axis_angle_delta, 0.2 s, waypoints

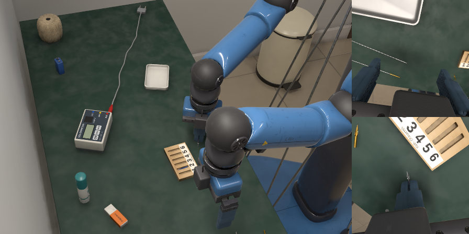R 380 -18 13, 0 0 -100, 90 -43 0, 2. L 470 271 176, 0 0 -100, 0 -100 0, 94. Camera 741 718 998, -24 -62 -75, -95 32 5

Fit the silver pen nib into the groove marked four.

right position: 0.0 0.0 0.3; rotation: 0.73 -0.46 -0.50 0.1; gripper: 0.4
left position: 0.0 0.0 0.0
